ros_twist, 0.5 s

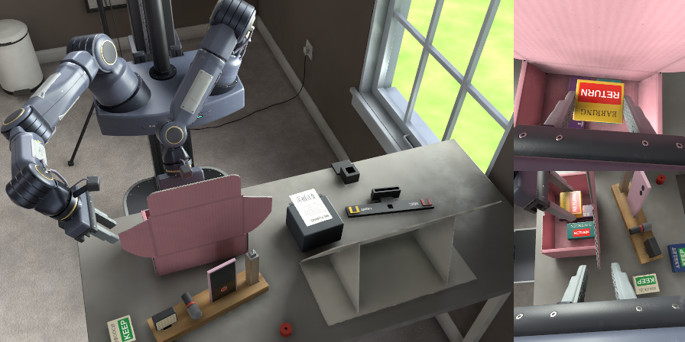R 641 -238 225, 0 53 -85, 100 1 0, 34. L 574 -53 127, 50 0 -86, 1 -100 0, 64. Base. Camera 1434 -157 1179, -66 22 -72, 31 95 1

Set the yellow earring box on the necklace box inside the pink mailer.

right_twist: {linear: {x: 0.000, y: 0.001, z: 0.000}, angular: {x: 0.00, y: 0.00, z: 0.00}}
right_gripper: {position: 0.034}
left_twist: {linear: {x: 0.009, y: -0.010, z: -0.003}, angular: {x: 0.01, y: 0.01, z: 0.00}}
left_gripper: {position: 0.058}
cmd_vel: {linear: {x: 0.000, y: 0.000}, angular: {z: 0.000}}
